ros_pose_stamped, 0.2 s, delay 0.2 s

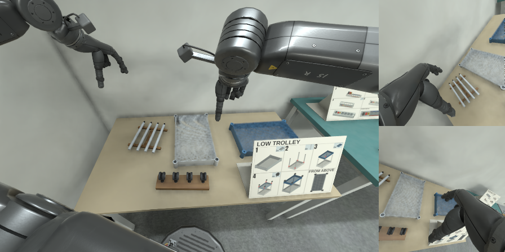R 434 49 466, 0 0 -100, 100 0 0, 96, tips 15 -12 123, 24 105 124, 6 106 125, -10 40 67, -22 39 60. L 424 439 504, 0 0 -100, -100 0 0, 96, tips 15 12 123, 24 -105 124, 6 -106 125, -10 -40 66, -22 -39 60. Base. Head 19 45. Camera 73 30 724, 66 23 -71, 33 -94 0
right_pose: {position: {x: 0.4340, y: 0.0485, z: 0.4657}, orientation: {x: -0.707, y: -0.708, z: 0.002, w: 0.000}}
right_gripper: {position: 0.0960}
right_thumb: {thumb_x: 0.0150, thumb_y: -0.0123, thumb_z: 0.1230}
right_index: {index_x: 0.0237, index_y: 0.1054, index_z: 0.1243}
right_middle: {middle_x: 0.0061, middle_y: 0.1063, middle_z: 0.1253}
right_ring: {ring_x: -0.0102, ring_y: 0.0404, ring_z: 0.0666}
right_little: {little_x: -0.0216, little_y: 0.0391, little_z: 0.0598}
left_pose: {position: {x: 0.4237, y: 0.4393, z: 0.5041}, orientation: {x: -0.707, y: 0.707, z: -0.002, w: 0.001}}
left_gripper: {position: 0.0960}
left_thumb: {thumb_x: 0.0151, thumb_y: 0.0123, thumb_z: 0.1230}
left_index: {index_x: 0.0239, index_y: -0.1054, index_z: 0.1244}
left_middle: {middle_x: 0.0060, middle_y: -0.1062, middle_z: 0.1253}
left_ring: {ring_x: -0.0100, ring_y: -0.0398, ring_z: 0.0660}
left_little: {little_x: -0.0217, little_y: -0.0392, little_z: 0.0600}
base: {forward: 0.0000, left: 0.0000, turn_left: 0.000}
head: {pan: 0.334, tilt: 0.781}

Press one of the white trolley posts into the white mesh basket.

right_pose: {position: {x: 0.4289, y: 0.0494, z: 0.4684}, orientation: {x: -0.707, y: -0.708, z: 0.001, w: -0.002}}
right_thumb: {thumb_x: 0.0149, thumb_y: -0.0120, thumb_z: 0.1231}
right_index: {index_x: 0.0231, index_y: 0.1056, index_z: 0.1243}
right_middle: {middle_x: 0.0059, middle_y: 0.1063, middle_z: 0.1253}
right_ring: {ring_x: -0.0102, ring_y: 0.0405, ring_z: 0.0664}
right_little: {little_x: -0.0208, little_y: 0.0387, little_z: 0.0594}
left_pose: {position: {x: 0.4185, y: 0.4403, z: 0.5065}, orientation: {x: -0.707, y: 0.707, z: -0.004, w: 0.003}}
left_thumb: {thumb_x: 0.0150, thumb_y: 0.0120, thumb_z: 0.1231}
left_index: {index_x: 0.0231, index_y: -0.1057, index_z: 0.1242}
left_ring: {ring_x: -0.0100, ring_y: -0.0399, ring_z: 0.0659}
left_little: {little_x: -0.0215, little_y: -0.0392, little_z: 0.0599}
base: {forward: 0.0097, left: -0.0043, turn_left: -0.021}
